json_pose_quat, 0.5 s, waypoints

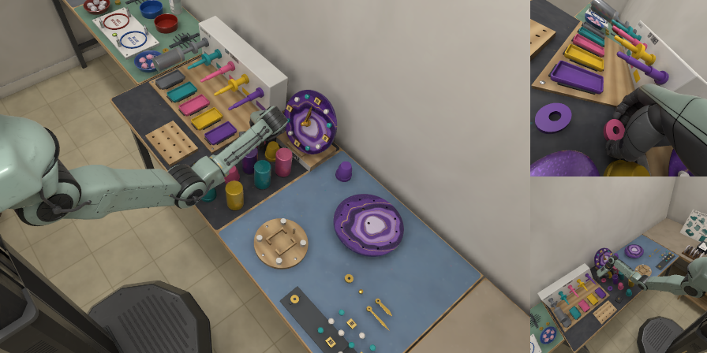R 746 160 19, -1 0 -100, 46 89 0, 43, tips 19 23 149, 31 85 150, 8 85 149, -13 48 80. Base. Camera 131 -614 1210, 36 44 -82, 78 -63 1
{"arm": {"position": [0.746, 0.160, 0.019], "rotation": [0.003, -0.235, -0.972, 0.000], "gripper": 0.043, "thumb": [0.019, 0.023, 0.149], "index": [0.031, 0.085, 0.150], "middle": [0.008, 0.085, 0.149], "ring": [-0.013, 0.048, 0.080]}, "base": [0.000, 0.000, 0.000]}

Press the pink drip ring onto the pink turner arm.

{"arm": {"position": [0.746, 0.160, 0.017], "rotation": [0.003, -0.234, -0.972, -0.001], "gripper": 0.024, "thumb": [0.021, 0.043, 0.144], "index": [0.030, 0.077, 0.149], "middle": [0.008, 0.078, 0.147], "ring": [-0.013, 0.048, 0.075]}}
